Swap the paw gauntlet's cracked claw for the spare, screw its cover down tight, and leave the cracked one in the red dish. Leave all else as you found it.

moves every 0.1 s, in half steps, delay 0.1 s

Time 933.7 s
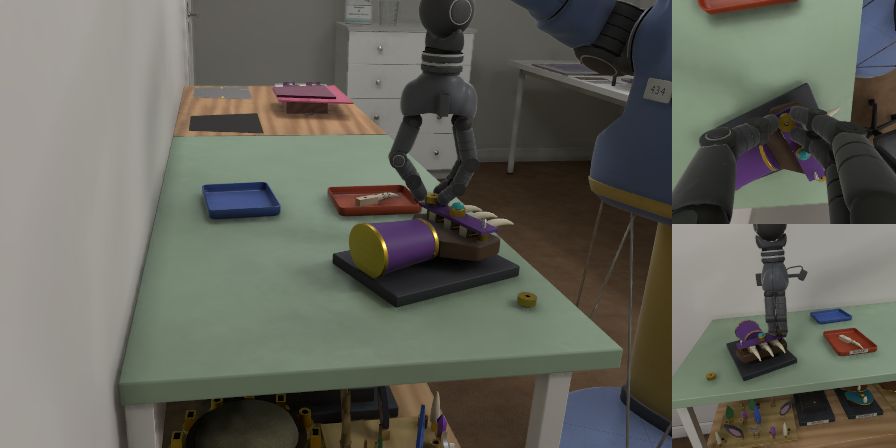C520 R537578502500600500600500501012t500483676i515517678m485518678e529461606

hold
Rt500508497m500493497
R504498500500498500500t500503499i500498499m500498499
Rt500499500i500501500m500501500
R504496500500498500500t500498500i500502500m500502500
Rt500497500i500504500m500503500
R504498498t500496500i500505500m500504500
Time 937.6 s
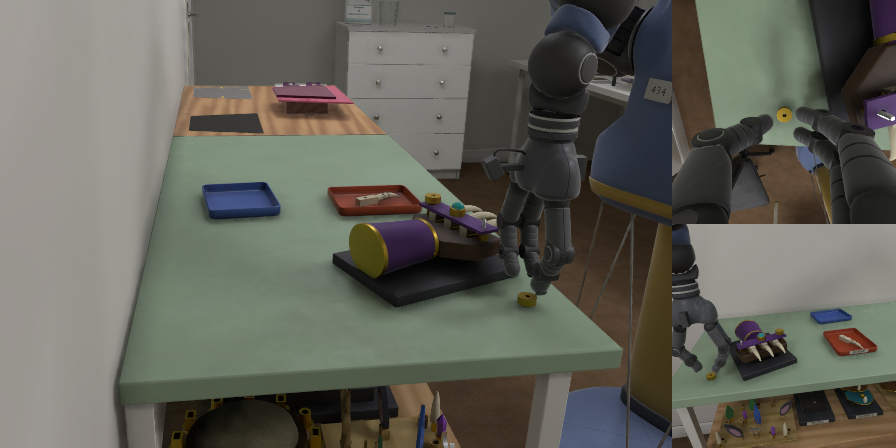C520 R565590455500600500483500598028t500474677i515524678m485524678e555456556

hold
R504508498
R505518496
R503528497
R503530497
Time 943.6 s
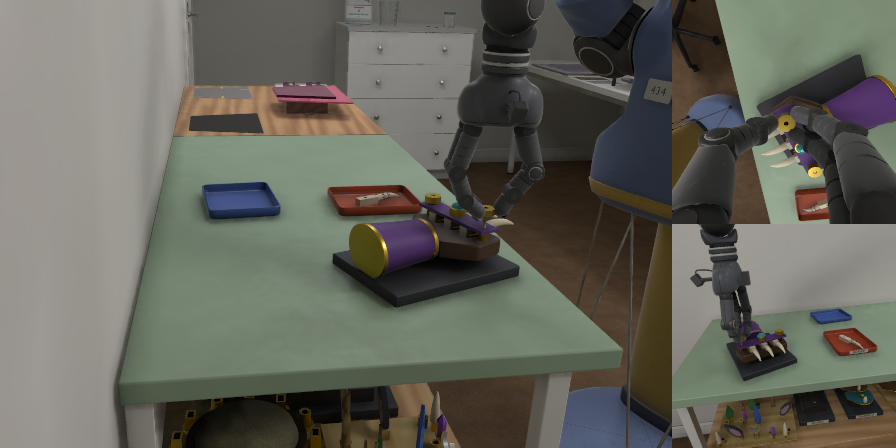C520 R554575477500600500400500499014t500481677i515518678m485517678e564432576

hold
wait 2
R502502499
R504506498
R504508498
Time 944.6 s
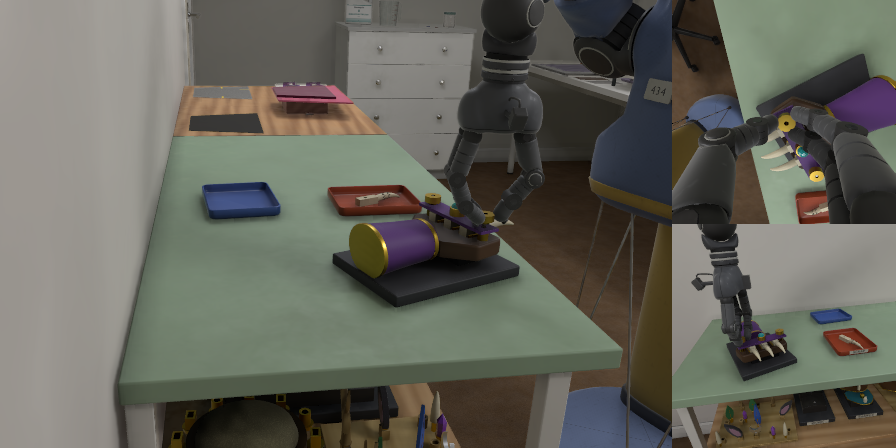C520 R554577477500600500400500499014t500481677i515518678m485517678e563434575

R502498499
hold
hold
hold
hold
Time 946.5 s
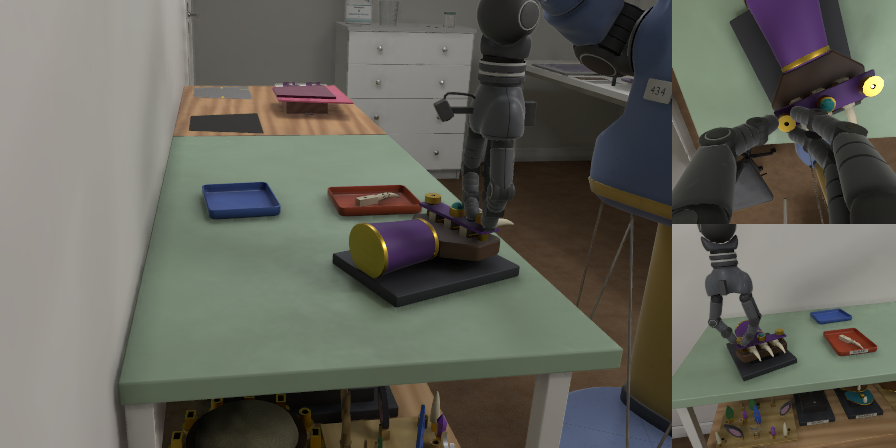C520 R553577476500600500514500599013t500481677i515517678m485517679e543453580

R500500500500592500500e479530502
R500500500500592500500e487520501
R501500502501596502500
R503500501501600502500
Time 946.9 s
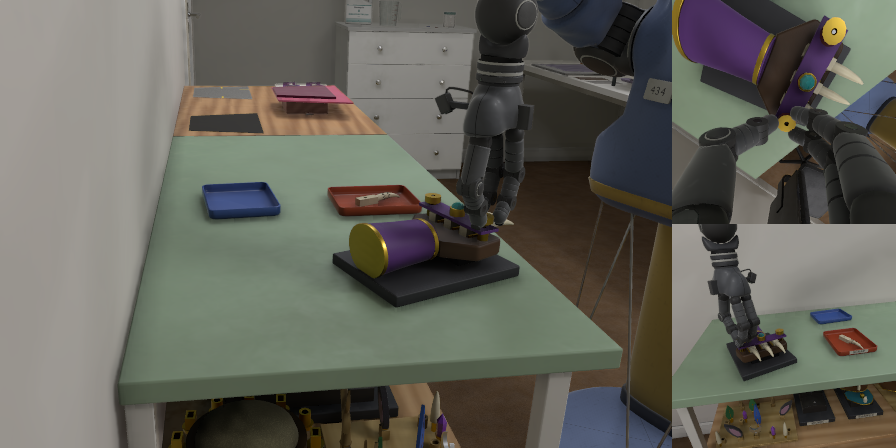C520 R552577476500600500574500567013t500481677i515517678m485517679e539458581

R503500501500600500500e478534500
R503500501500600500500
R503500501501600502500
R503500501501602502500e482532499
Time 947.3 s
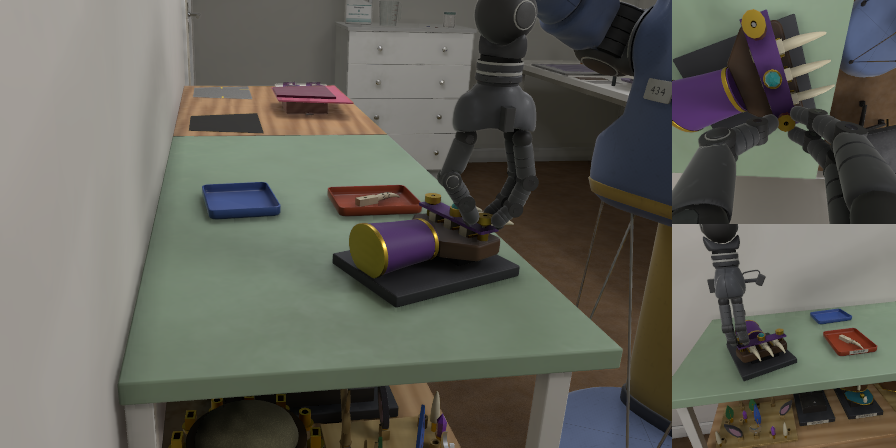C520 R552577477500600500600500499013t500481677i515517678m485516679e535465581

R504500500500600500500
R505500502500600500500
R504500500500600500500e486530497
R504500500501598502500
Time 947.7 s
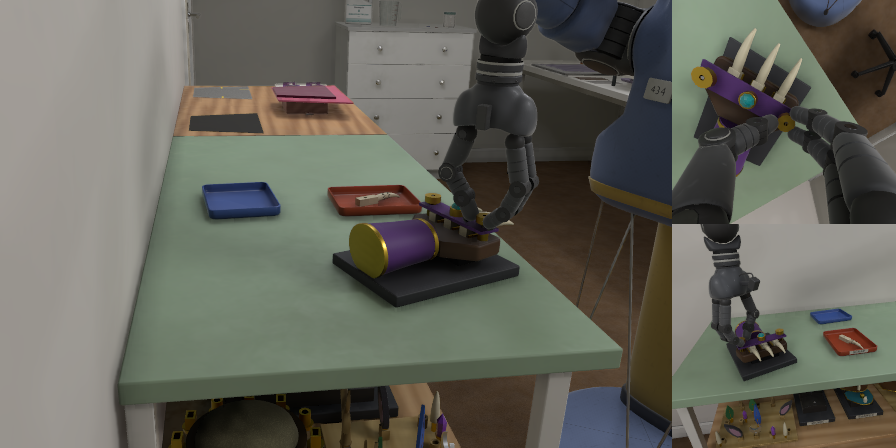C520 R552577477500600500573500432013t500481677i515517678m485516678e531471582

R504500500501596502500
R504500500500592500500e490526497
R504500500500590500500e497508499
R506500500500588500500e499504498
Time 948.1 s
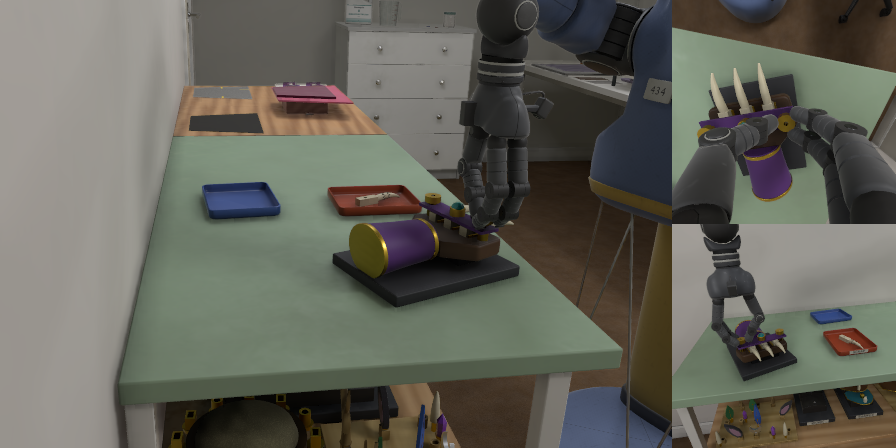C520 R552577477500600500513500401013t500481677i515517678m485516678e530474582

R506500498500588500500e506490498
R504500498500590500500e506492498
R506500498500594500500
R506500498500582500500
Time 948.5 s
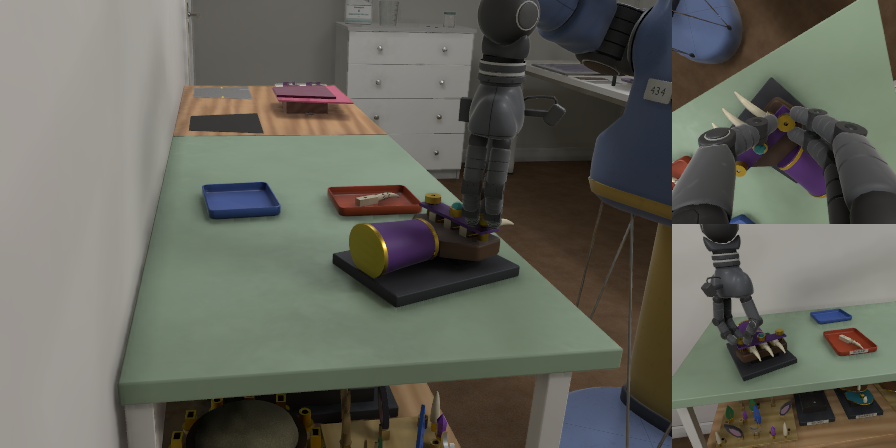C520 R553577477500600500448500415013t500481677i515517678m485516678e530474582

R503500497500548500500
hold
hold
R502500499500488500500t500508497i500495498m500495498e511476500
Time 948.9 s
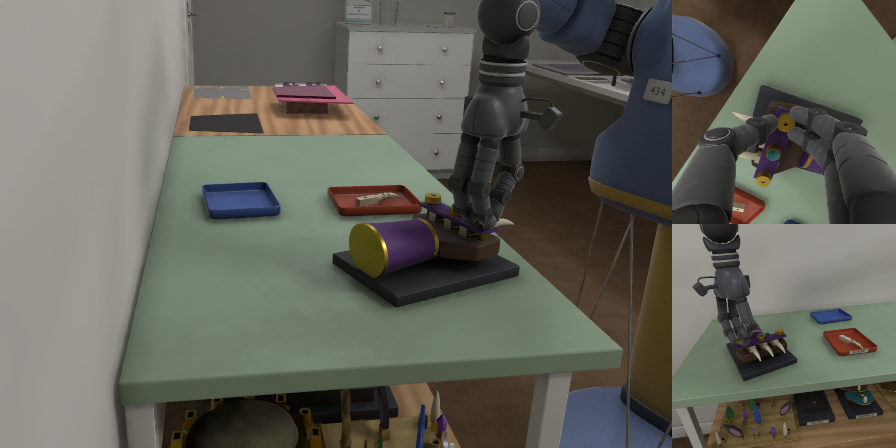C520 R553577477500600500431500428013t500481677i515517678m485516678e529476582

R502502499500472500500t500504499i500498499m500498499e521456498
R502500499500442500500t500499500i500501500m500501500
R502500499500414500500t500498500i500502500m500502500e515472500
R500500500500400500500t500497500i500503500m500503500
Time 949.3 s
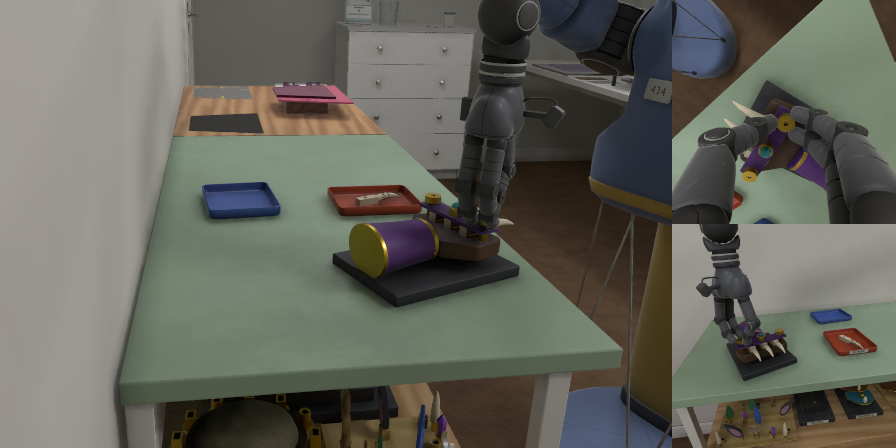C520 R553578477500600500464500407016t500479677i515518678m485517678e533467582

R500498500500398500500t500496500i500504500m500504500e515472500
R502496499500398500500m500504500
R502496499500398500500m500504500e518470497
R500498500500402500500
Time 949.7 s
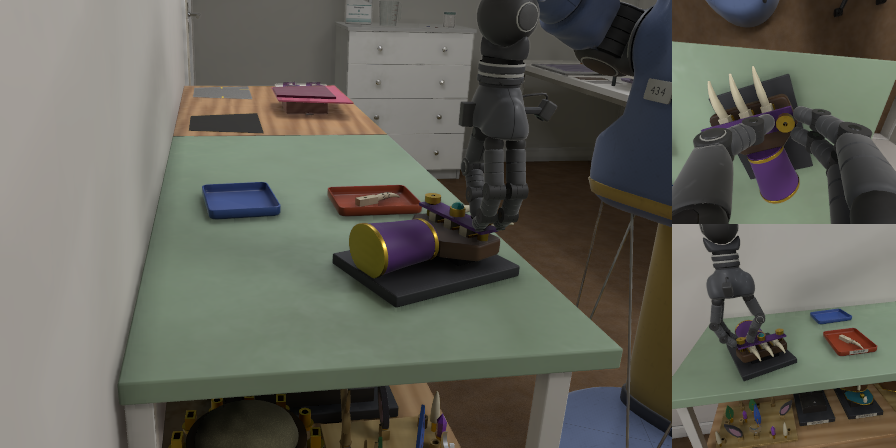C520 R553578477500600500537500407024t500475677i515522678m485521678e537461581

R499496498499408498500e516474498
R501498497499414498500t500501499e510486498
R501498497500410500500
R501498497500404500500
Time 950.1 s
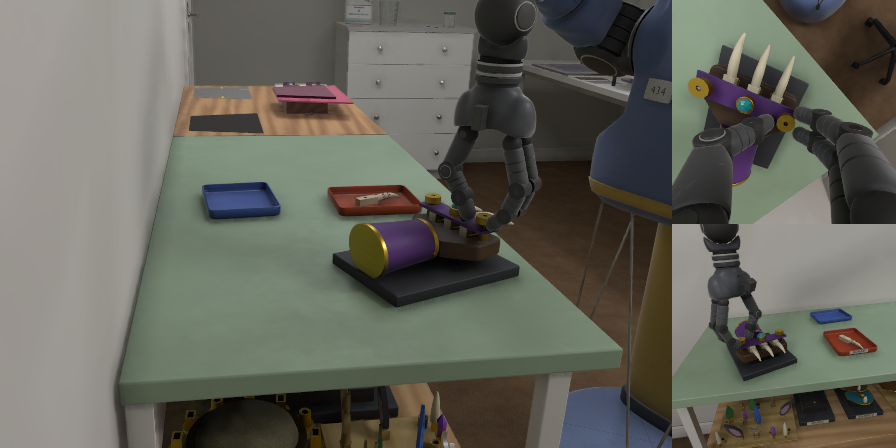C520 R552578477500600500587500451024t500476677i515522678m485523678e540456581

R501496497500402500500
R503496497500400500500
R504498498500400500500e526472489
R503498497500396500500
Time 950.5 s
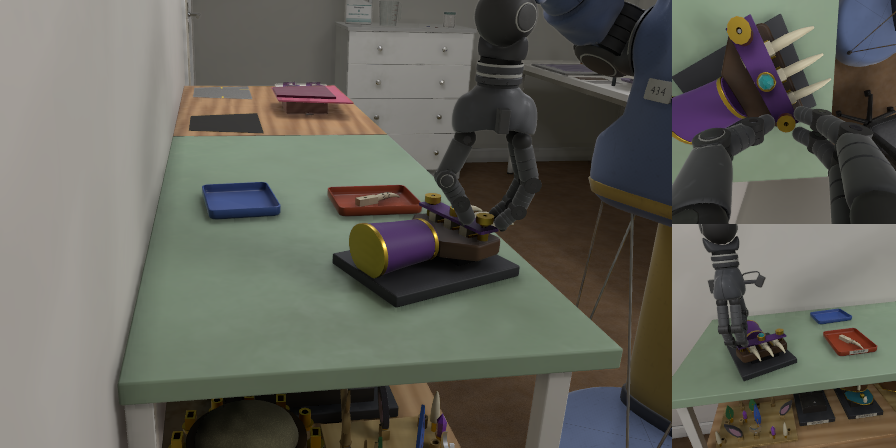C520 R552578476500600500598500522024t500476676i515522678m485523678e545450579

R503498497500394500500e530468490
R504498498500396500500
R504496498500398500500e531470492
R506496498499394498500
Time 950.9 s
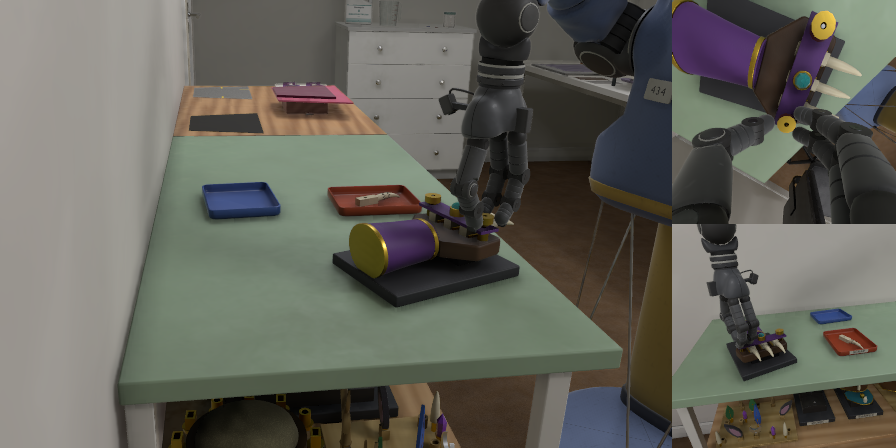C520 R552578476500600500554500584024t500476676i515522678m485523678e553443577

R506498498499394498500e536468488
R504498498498396501500
R506498500500396500500
R505498502500396500500
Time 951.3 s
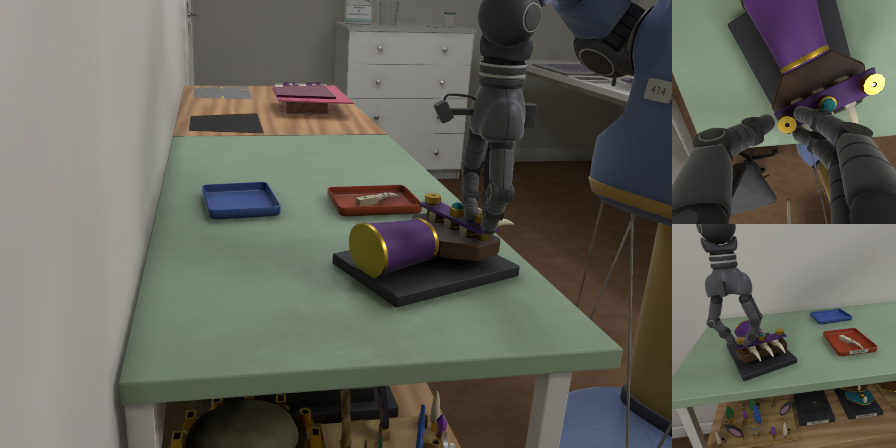C520 R553578476500600500479500598024t500476676i515522678m485523678e561436574

R503496501500394500500e542472485
R504496500499394498500
R504496500499396498500e544476482
R503500503500392500500
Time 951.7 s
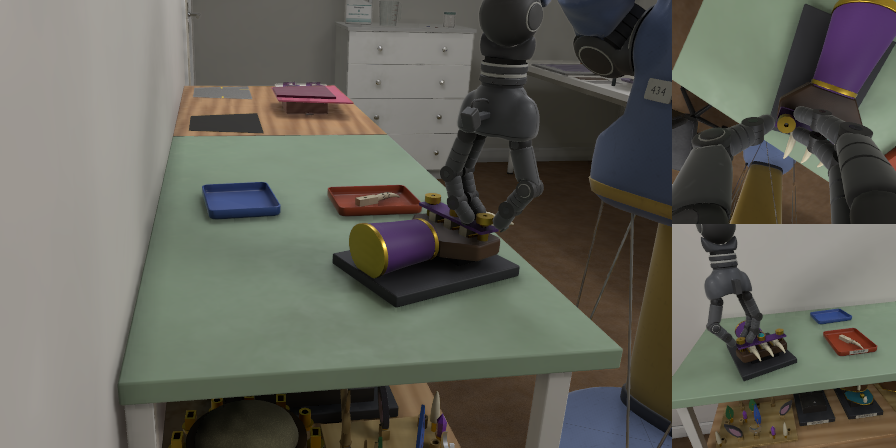C520 R553578476500600500416500555024t500476676i515522678m485523678e571429571

R503498503500390500500
R503498503500392500500
R502498504500394500500
R503498501500428500500e531490481
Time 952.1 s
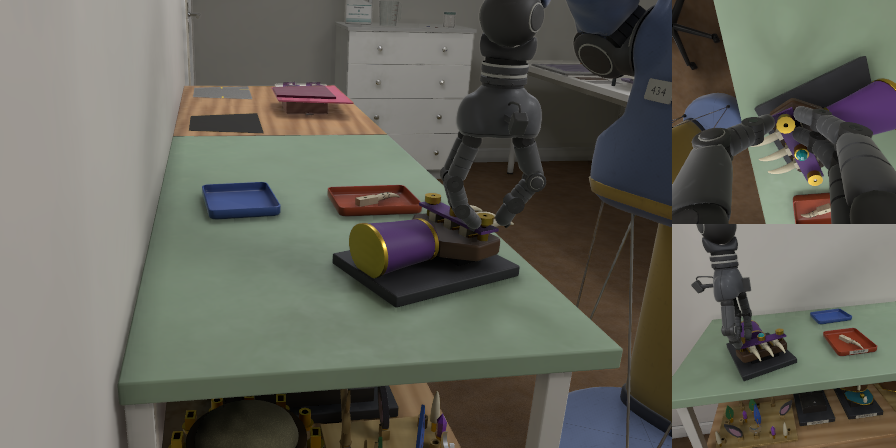C520 R553578477500600500403500477024t500476676i515522678m485523678e581424567

R502498499500470500500
R502498499
hold
Rt500502500i500498500m500497500
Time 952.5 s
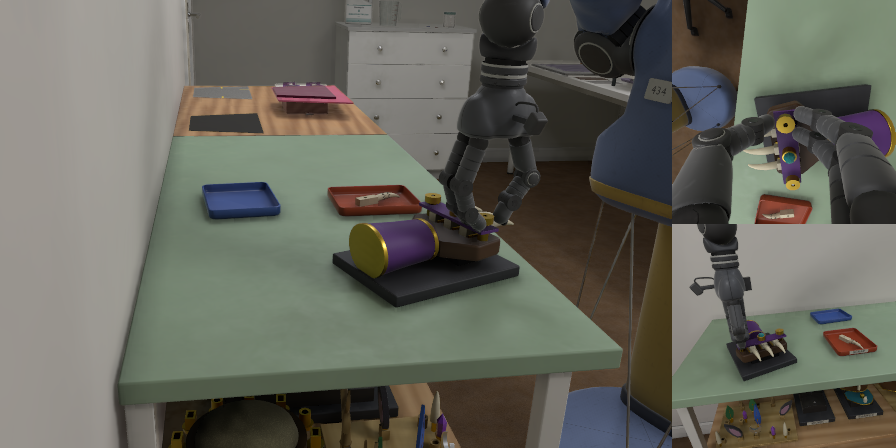C520 R553578477500600500407500464024t500476676i515522678m485523678e584423566

R504498498500502500500t500504500i500495500m500494500
R504498498500504500500e480512504
R504498498500516500500t500504500i500495500m500494499e460518512
R504498498500530500500t500499500i500495500m500499499e443526519
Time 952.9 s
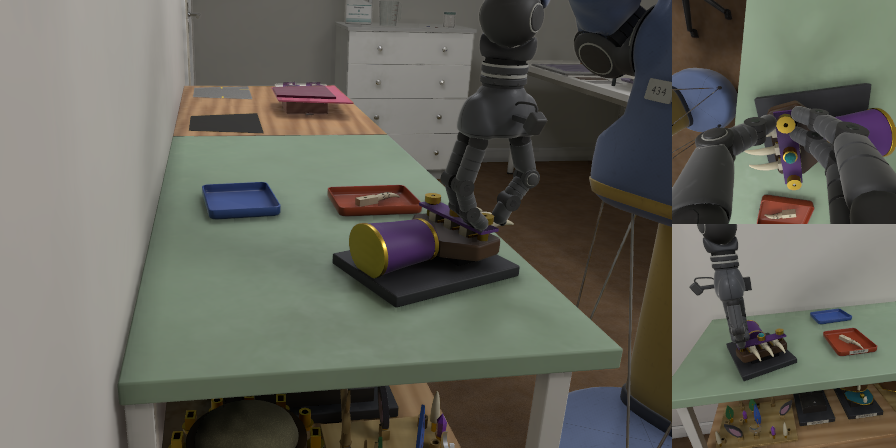C520 R554578477500600500405500469017t500479676i515518678m485519679e580425568

R503498497500558500500t500501500i500499500m500498499e405552532
R505500496500588500500t500504499i500498499m500495499e378578541
R502500499500604500500t500507498i500496498m500492498e400572530
R504498498501608502500t500508497i500494498m500491497
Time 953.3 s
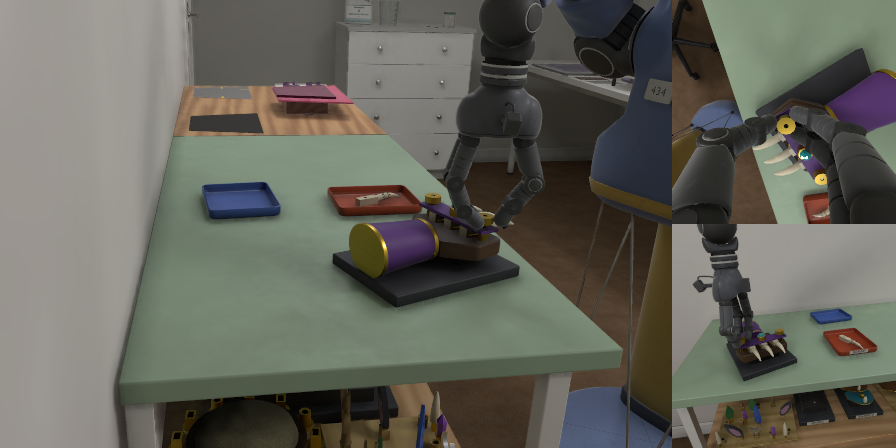C520 R553578476501600499404501527015t500480676i515516678m485518678e559437576

R505496496501606502500t500508497i500495498
R503498497501606502500t500509497i500495498m500492497
R501498497500604500500t500507497i500494498
R502498499500604500500
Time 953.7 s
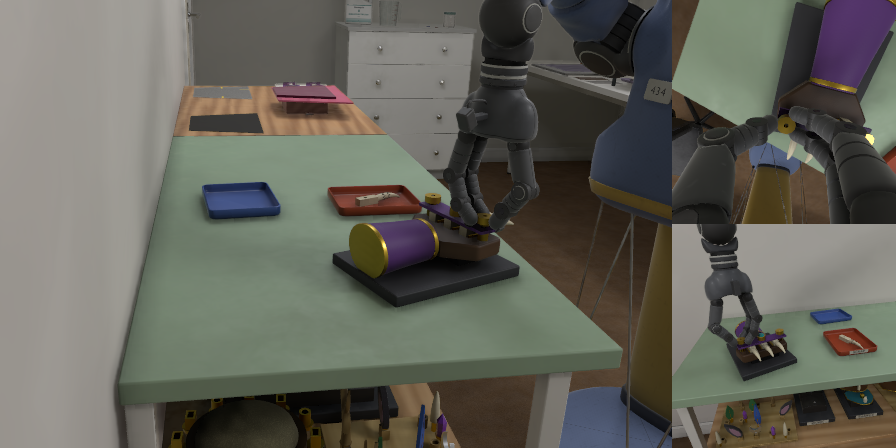C520 R553578476500600500450500587013t500481676i515516678m485518678e551445578

R502498499500602500500e470536501
R504496498500600500500
R503496497501600502500
R501498497501602502500
